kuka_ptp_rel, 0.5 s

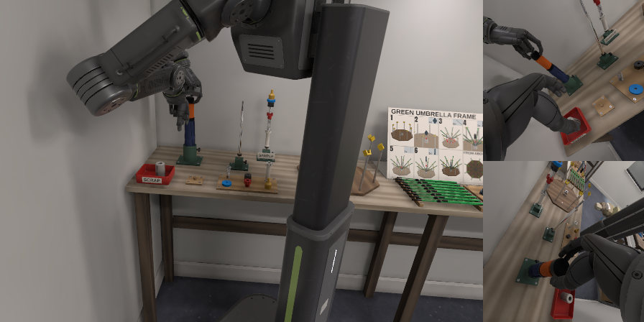R joints 94 8 -135 55 131 -82 -164, 552 -132 269, 20 6 -98, -94 -28 -21, 39, tips 13 14 104, 20 65 106, 5 65 105, -8 33 55, -18 33 50. L joints 40 42 -72 120 38 -57 20, 402 41 231, 0 0 -100, -59 81 0, 60, tips 13 -3 104, 20 -75 105, 6 -75 105, -9 -33 56, -18 -33 50. Torso joints 922. Base. Camera -380 720 545, 56 -73 -39, -77 -63 6

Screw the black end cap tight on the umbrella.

R: PTP_REL {A1 -0.18, A2 0.32, A3 -0.12, A4 -0.10, A5 1.17, A6 0.93, A7 2.84}
R: GRIP(15.4)
R: SET_thumb({thumb_x -0.1, thumb_y 4.3, thumb_z 0.1})
R: SET_index({index_x -0.9, index_y -6.9, index_z 0.1})
R: SET_middle({middle_x 0.0, middle_y -5.0, middle_z 0.1})
L: PTP_REL {A1 -0.12, A2 -0.08, A3 -0.07, A4 -0.26, A5 -0.12, A6 0.21, A7 -0.08}
L: GRIP(60.0)
SET_torso({t1 1.6})
